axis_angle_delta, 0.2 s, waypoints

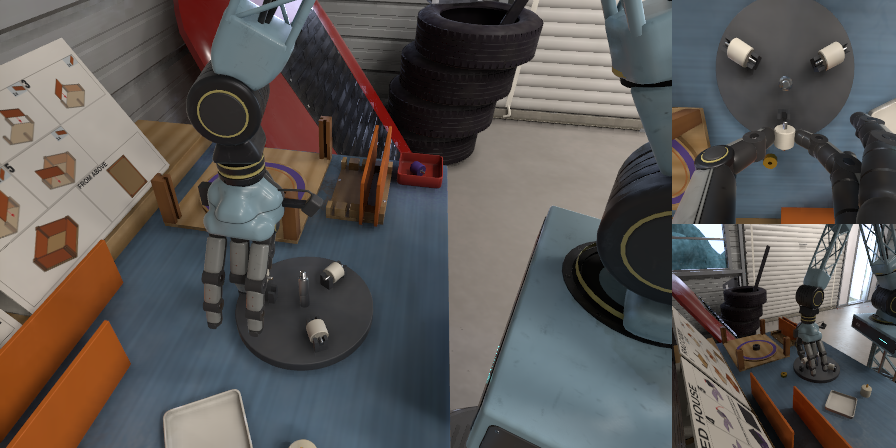R 528 118 900, 0 0 -100, -31 95 0, 23, tips 0 -23 176, 30 95 176, 0 23 178, -30 95 176. Camera 188 466 1383, 39 -67 -64, -86 -51 0

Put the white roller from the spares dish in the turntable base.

position: -0.1 0.0 -0.5; rotation: -0.05 -0.32 0.95 0.5; gripper: 0.8; thumb: 0.0 0.8 -0.3; index: 0.0 0.0 0.0; middle: 0.0 -1.3 -0.4; ring: 0.0 0.0 0.0
